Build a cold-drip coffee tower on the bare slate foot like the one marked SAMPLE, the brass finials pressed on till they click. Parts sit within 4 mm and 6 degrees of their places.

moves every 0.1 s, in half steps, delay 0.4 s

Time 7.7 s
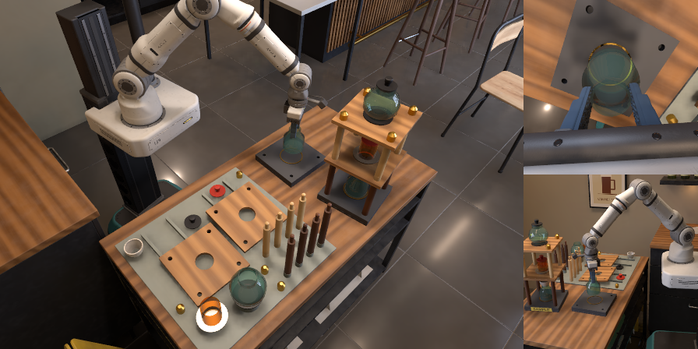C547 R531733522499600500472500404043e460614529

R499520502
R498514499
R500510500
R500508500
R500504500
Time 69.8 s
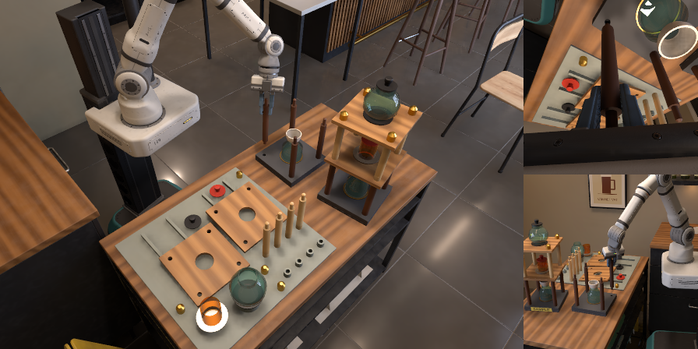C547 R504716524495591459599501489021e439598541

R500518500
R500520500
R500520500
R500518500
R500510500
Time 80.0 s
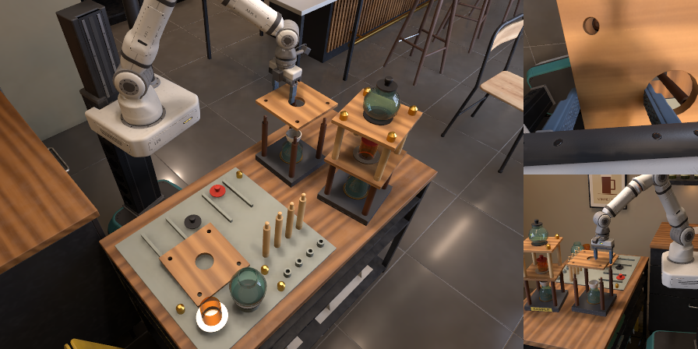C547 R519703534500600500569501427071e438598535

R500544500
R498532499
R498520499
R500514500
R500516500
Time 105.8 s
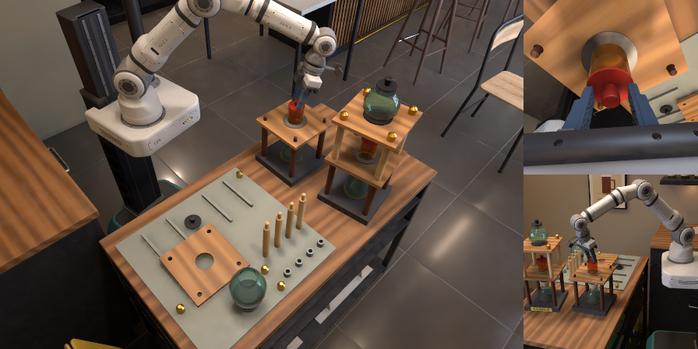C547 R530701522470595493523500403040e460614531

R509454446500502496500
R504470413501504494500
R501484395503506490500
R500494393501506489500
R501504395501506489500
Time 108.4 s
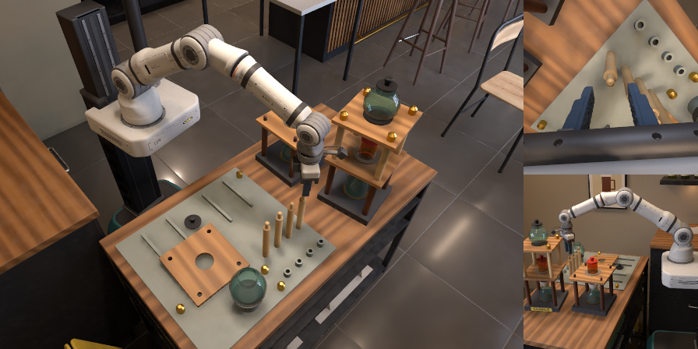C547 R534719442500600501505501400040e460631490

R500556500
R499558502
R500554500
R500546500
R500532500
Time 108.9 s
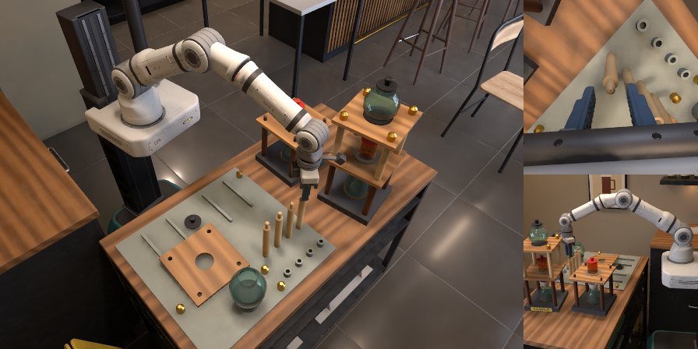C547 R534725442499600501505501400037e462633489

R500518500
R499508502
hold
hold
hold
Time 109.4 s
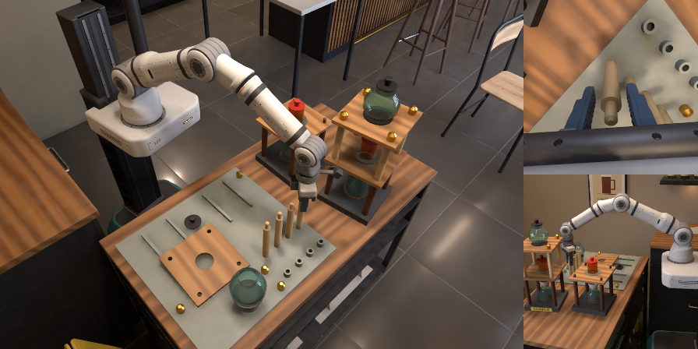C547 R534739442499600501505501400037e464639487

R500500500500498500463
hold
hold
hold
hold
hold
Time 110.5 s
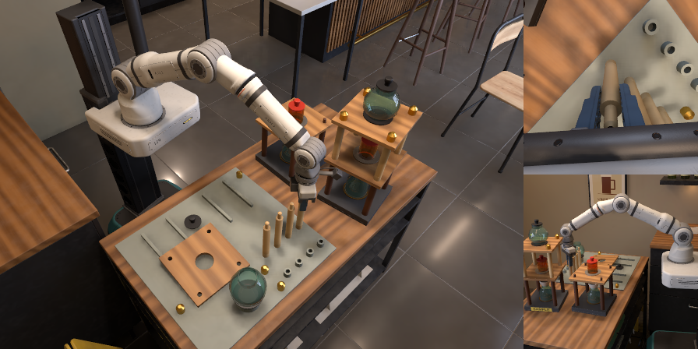C547 R534740442499600501506501400021e464640487

R502430505
R503412511
R506398522
R509396533
R513398543
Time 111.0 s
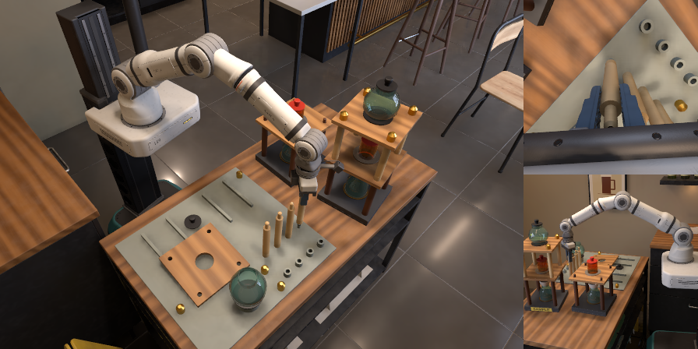C547 R534731442500600501506501400021e463636488

R513402551
R517408560
R521414566
R523420574
R523426579
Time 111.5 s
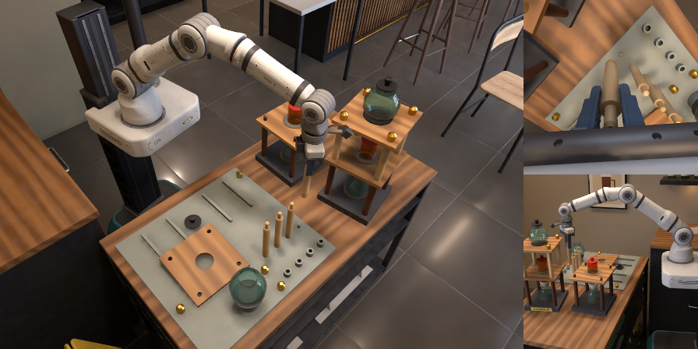C547 R537704450500600500506500400021e459625495

R526434585
R528444591
R529452596
R530460599
R531472601
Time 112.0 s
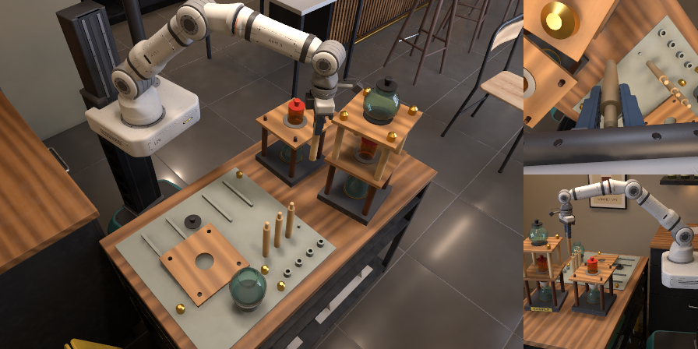C547 R542682470500600500506500400021e457618505

R532484604
R530494603
R528502598
R524506584
R520508568
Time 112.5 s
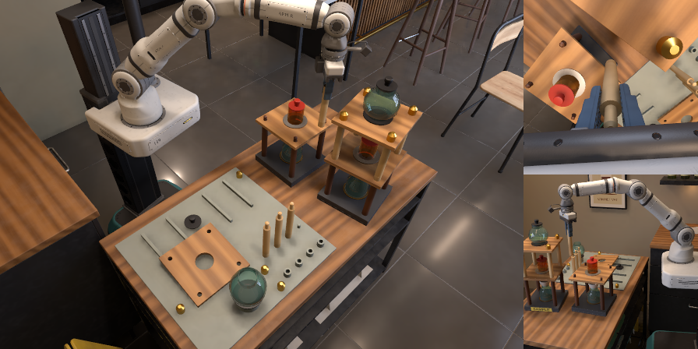C547 R549671494499600500506500400021e460616517

R513508546
R508506527
R503502511
hold
hold
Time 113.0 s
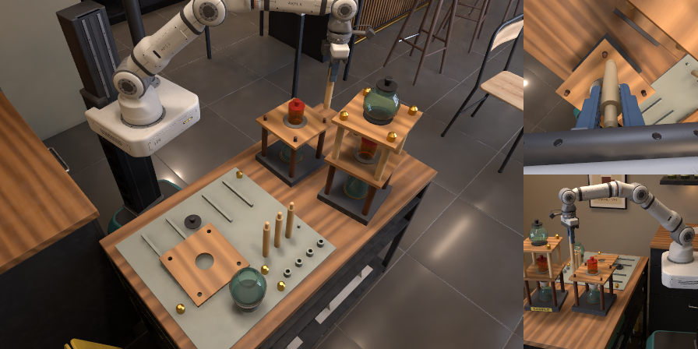C547 R557672519499600500506500400021e464618528

hold
hold
R500510500
R500522500
R500538500
R500548500
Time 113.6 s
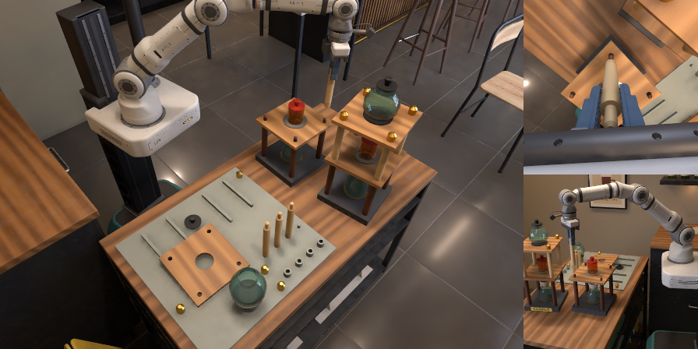C547 R557673522499600500506500400021e465619529

R498544499
R498534499
R500522500
R500516500
R500518500
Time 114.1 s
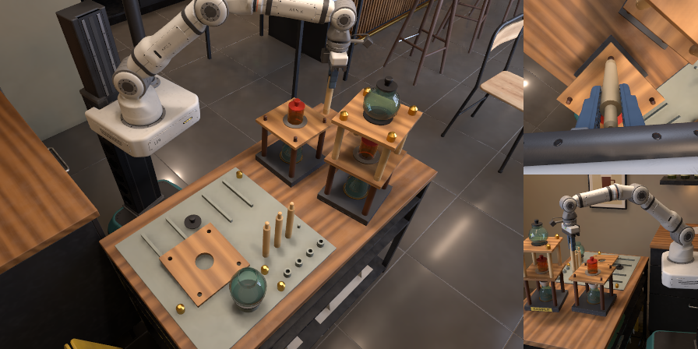C547 R557680522499600500506500400021e465619529

R499520502
R499520502
R500516500
R500510500
hold
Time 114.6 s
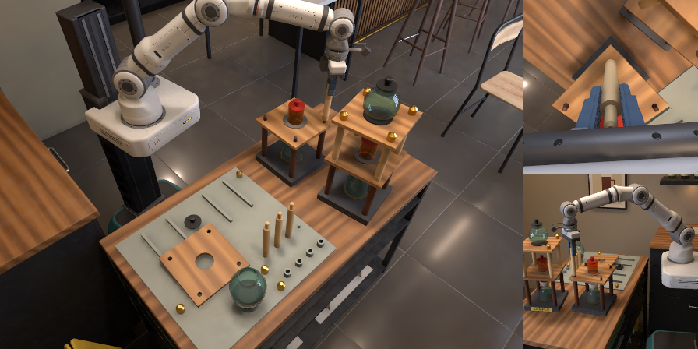C547 R557687522499600500506500400021e465619529

hold
R500502500500502500516
hold
hold
hold
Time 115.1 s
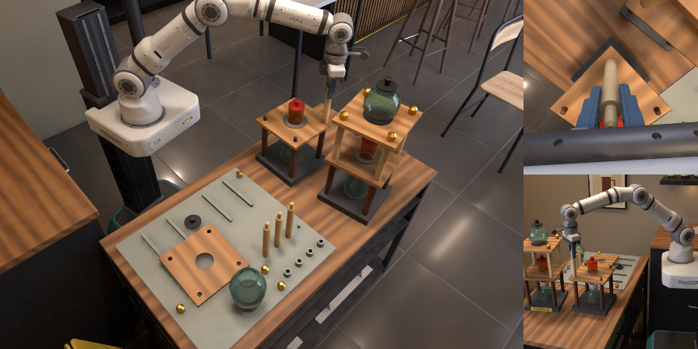C547 R557691522500600500506500400021e465620529

hold
hold
R500492500
R498482499
R498464499
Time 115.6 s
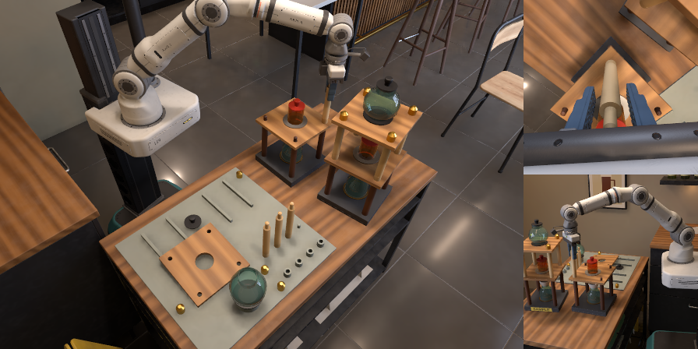C547 R557691522500600500505500400037e465620529

R500442500
R499420497
R495406493
R492400482
R487402465
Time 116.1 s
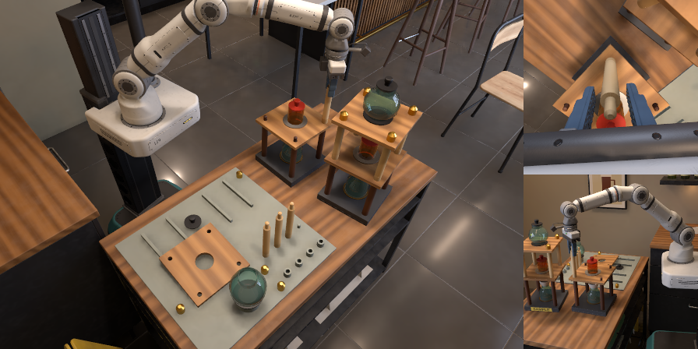C547 R557685521500600500505500400037e465619529

R480422445
R471450425
R465480410
R463510405
R464532407
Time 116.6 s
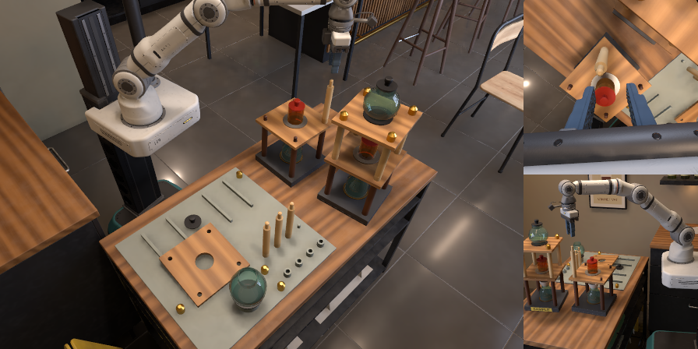C547 R555660516500600500505500400037e464619527

R467546411
R468554414
R468560416
R470564422
R471566425
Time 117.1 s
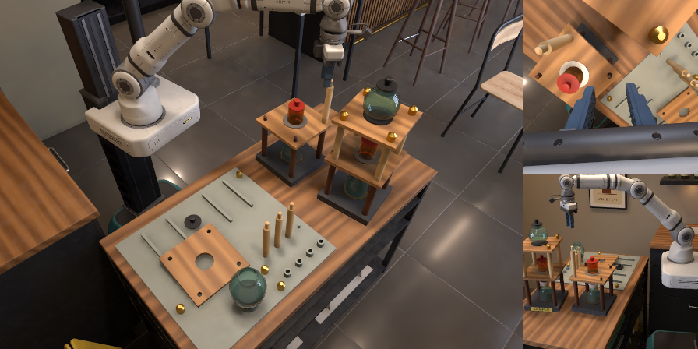C547 R547659494500600501505501400037e459615517

R471570425
R471572425
R472572427
R474572431
R474574431
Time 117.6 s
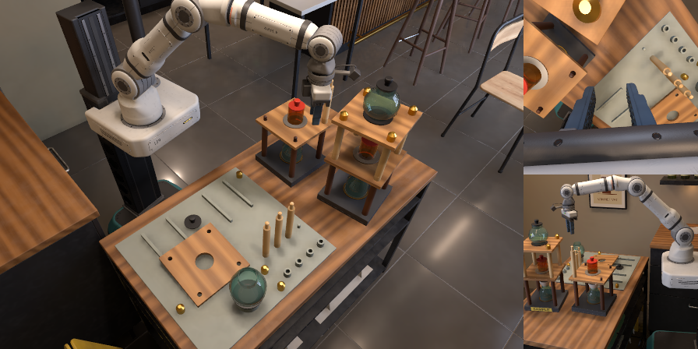C547 R539678470500600501505501400037e454614508

R474576431
R473576433
R476574436
R478566445
R482556454
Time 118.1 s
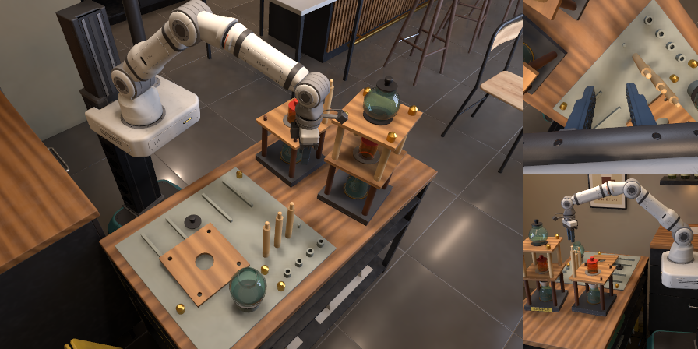C547 R531698450500600501505501400037e454618498

R488540468
R493526480
R497512489
R497504496
R498500499
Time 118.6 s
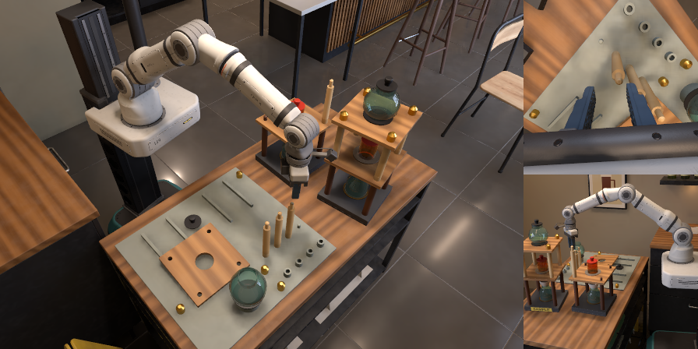C547 R526715436500600501505501400037e455626488

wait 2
R500506500
R500518500
R500534500
R500546500499498502500
R500556500
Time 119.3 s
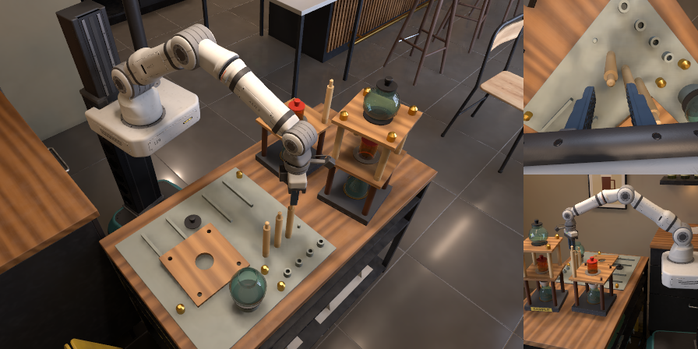C547 R525719433500600501505501400037e455629486

R499558502500500500500
R500554500
R500546500
R500532500
R499520502
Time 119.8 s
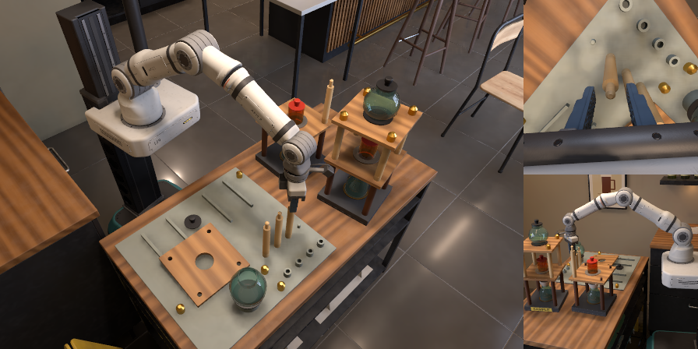C547 R525729433499600500506500400037e458633484

hold
hold
hold
hold
R500500500500500500463
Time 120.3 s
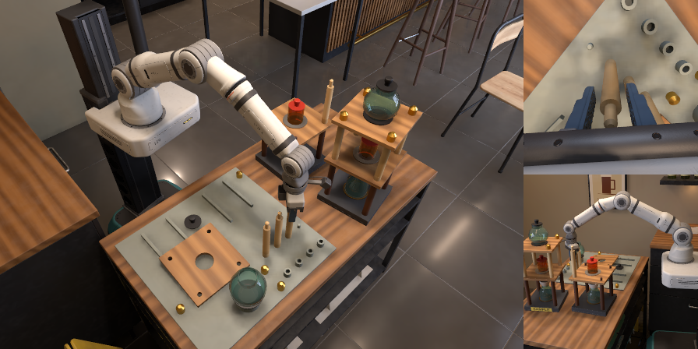C547 R525740433499600500506500400037e460637483

hold
hold
hold
hold
hold
R500496500
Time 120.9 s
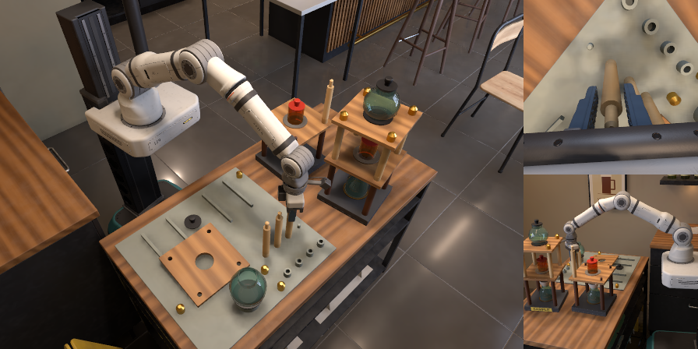C547 R525740433499600500506500400026e460637483

R500488500
R498478499
R497464501
R497454505
R496438520
R489426540
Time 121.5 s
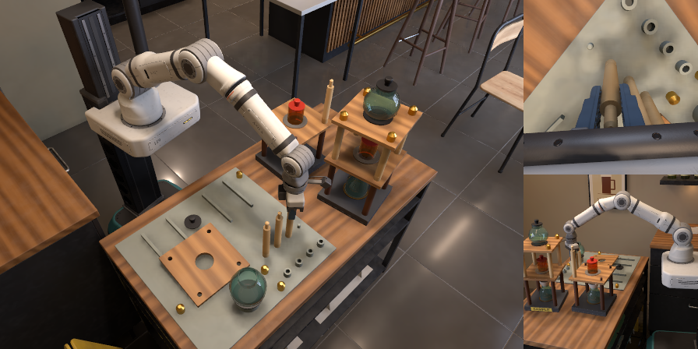C547 R525738433499600500506500400021e460637483

R484418558
R481418567
R481420572
R482422574
R482424579
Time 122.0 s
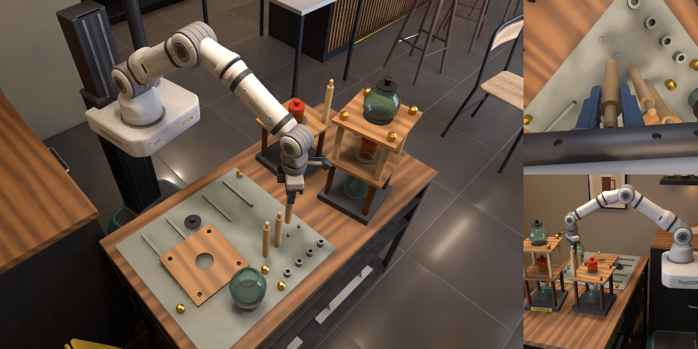C547 R524725437499600500506500400021e456628487

R485426581
R487430582
R489432586
R493434587
R495436588
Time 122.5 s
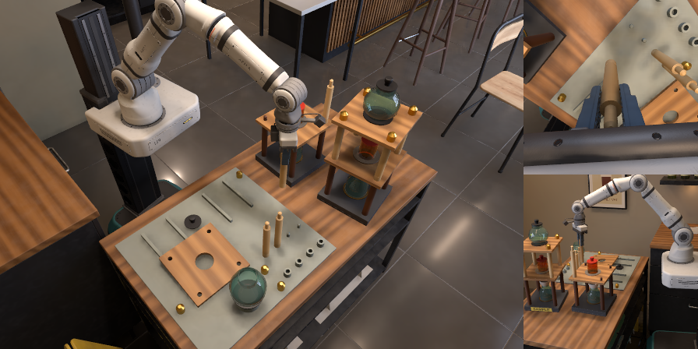C547 R518701459499600500506500400021e445609502

R498438590
R502442592
R505444594
R510448594
R516452596
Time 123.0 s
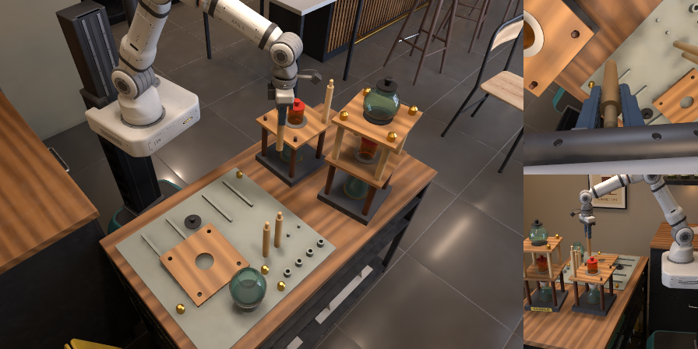C547 R516683482499600500506500400021e435598516

R519458597
R523464599
R526468601
R531478601
R536486600
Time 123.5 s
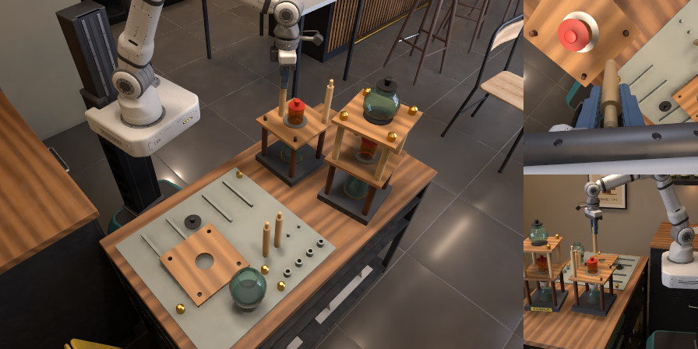C547 R518669508499600500506500400021e429594527

R540502597
R538516589
R529530568
R519538545
R509536521
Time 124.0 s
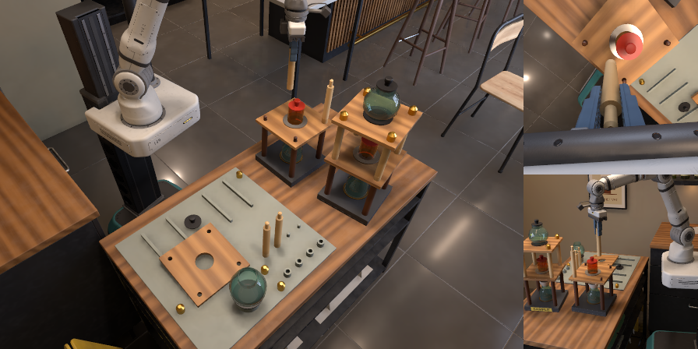C547 R526663535499600500506500400021e433595535

R503526506
R500512500
hold
hold
R500510500
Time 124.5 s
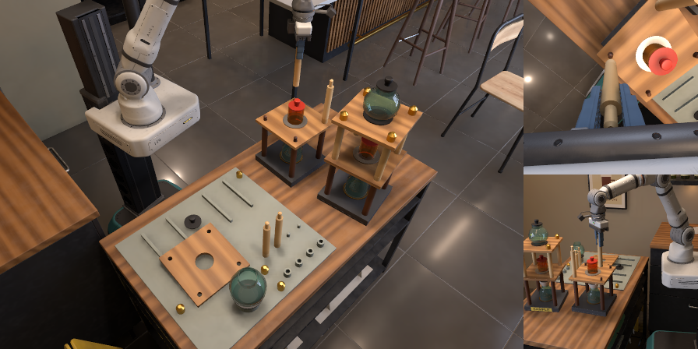C547 R532671549499600500506500400021e440599540

R500522500
R500538500
R498548499
R497544501
R498532499
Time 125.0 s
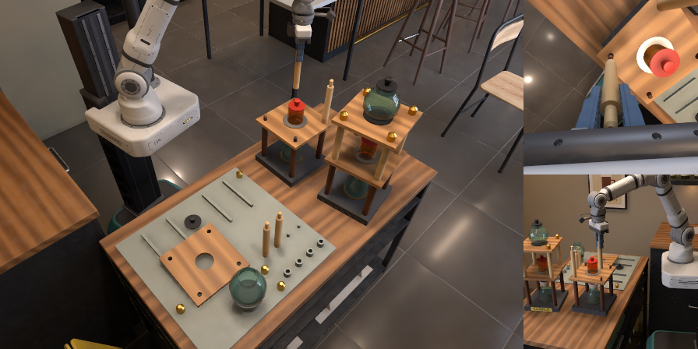C547 R531674549499600500506500400021e440599541

R500522500
R500518500
R500518500
R500520500
R500520500
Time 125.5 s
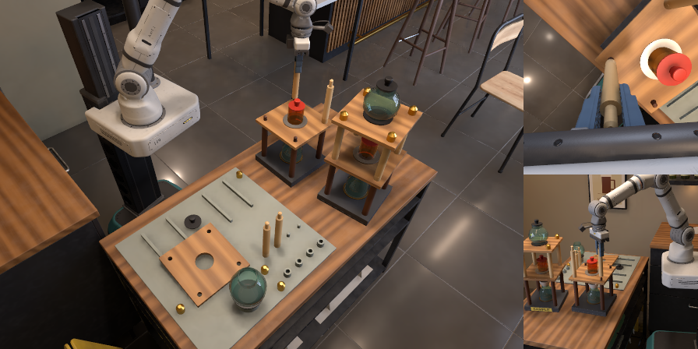C547 R531684549499600500506500400021e442600541

R500518500
hold
R500502500
hold
hold
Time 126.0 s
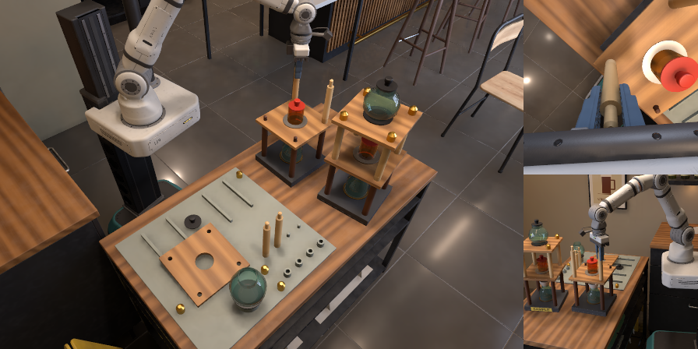C547 R531690549499600500506500400021e444601541

R500500500500500500516
hold
hold
hold
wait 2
R499494502
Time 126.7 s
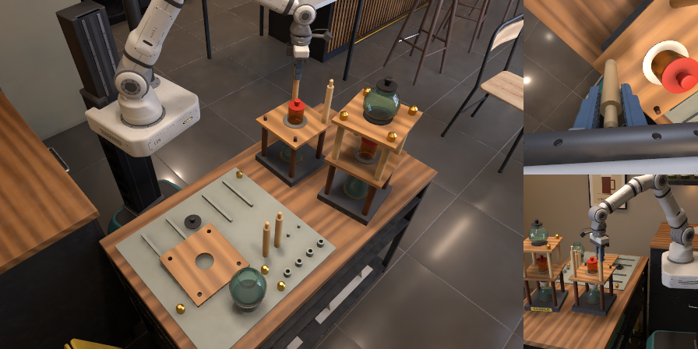C547 R531691549499600500506500400029e444601541

R499484502
R500464500
R499440497
R498418495
R498404487
R497402473
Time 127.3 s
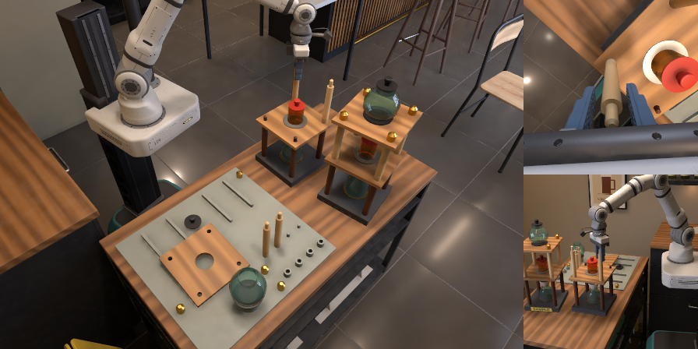C547 R531689549499600500506500400037e444601541

R493406455
R491424433
R488448414
R486476401
R484498396
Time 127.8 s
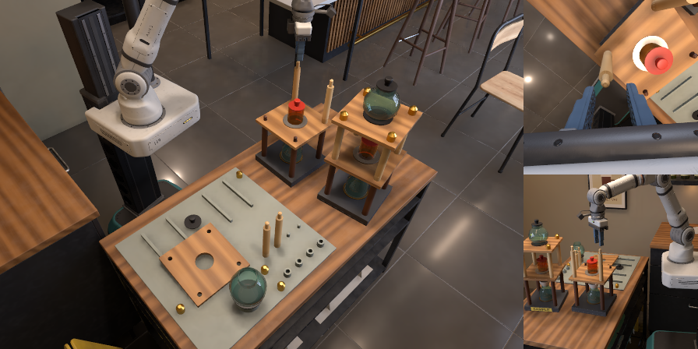C547 R531667546499600500506500400037e439598539

R484516396
R486528397
R487536399
R488542402
R487546404
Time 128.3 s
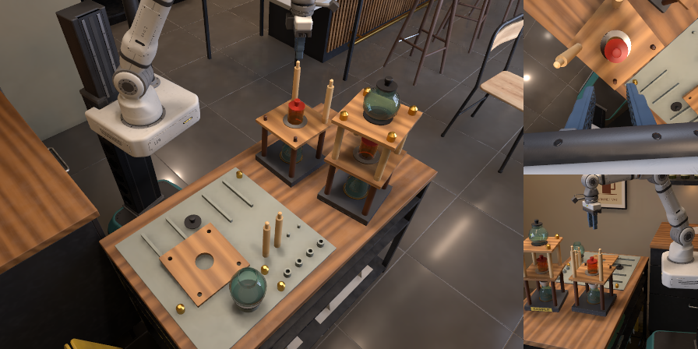C547 R528656523499600501506501400037e436597531

R486550405
R487552408
R487556408
R487558411
R487560411
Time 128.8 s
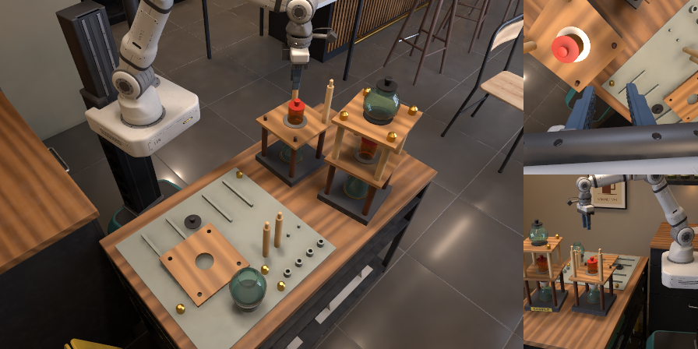C547 R525666495499600501506501400037e437598522

R486560413
R488560414
R488562414498500499500
R488564414
R487566415
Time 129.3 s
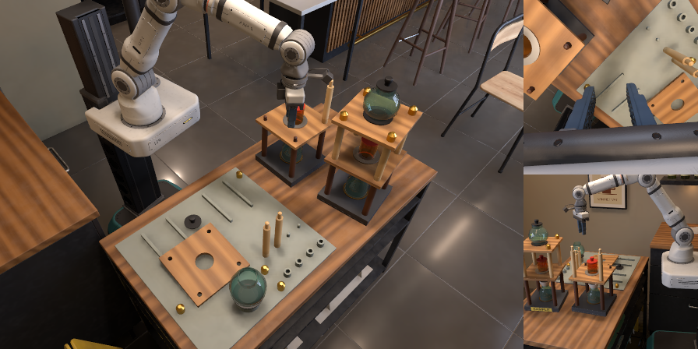C547 R522681471499600501506501400037e441603511

R489566416
R489566421
R488564423
R490558431
R492550443
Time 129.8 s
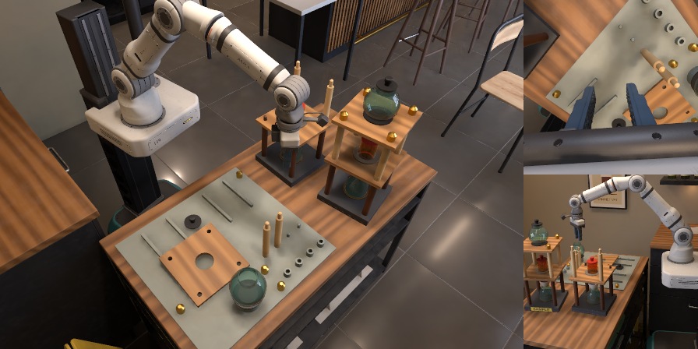C547 R519699447499600501506501400037e446612497

R494536458
R496522475
R498512487
hold
hold
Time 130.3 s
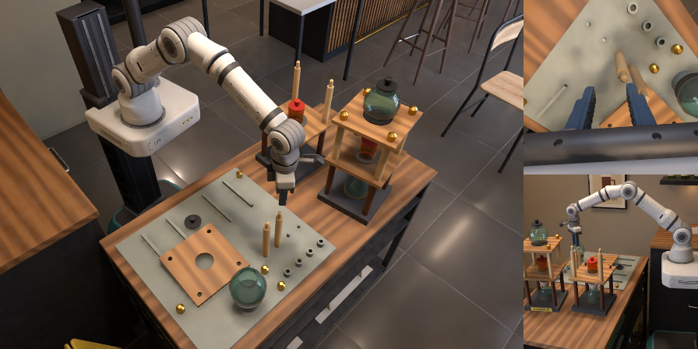C547 R517714429499600501506501400037e450624484

hold
hold
R500508500
R498518499
R498534499
R500546500
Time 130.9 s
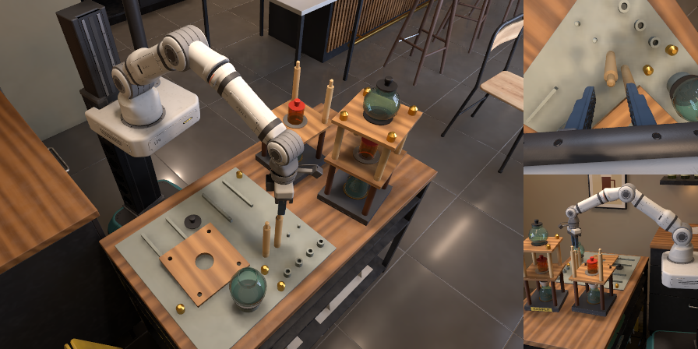C547 R516719424499600500506500400037e451627482

R500556500
R500558500
R499554502
R500546500
R500532500
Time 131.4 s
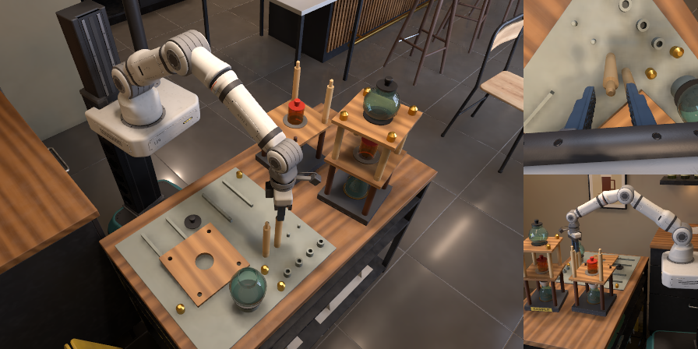C547 R516727424499600500506500400037e452630480

R500518500
R499508502
hold
hold
hold
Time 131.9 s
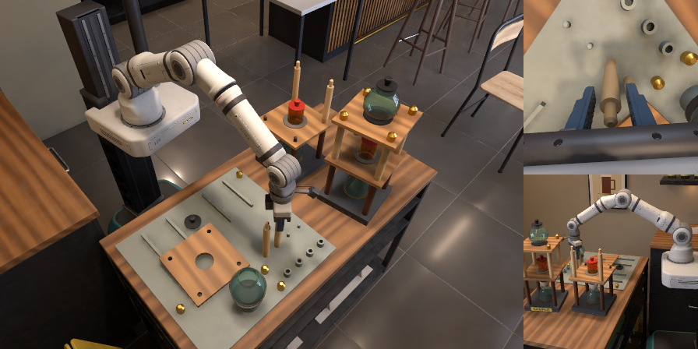C547 R516739424499600500506500400037e455636478

R500498500500500500463
hold
hold
hold
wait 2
R500494500
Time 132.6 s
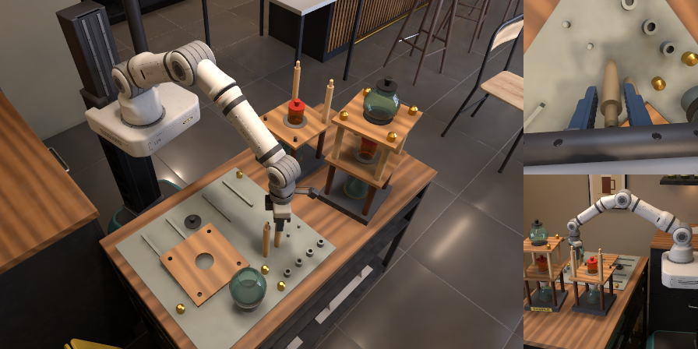C547 R516740424499600500506500400032e455636478

R500486500
R500472500
R500462500
R500448509500502500500
R503436524500506500500
R509426542500508500500
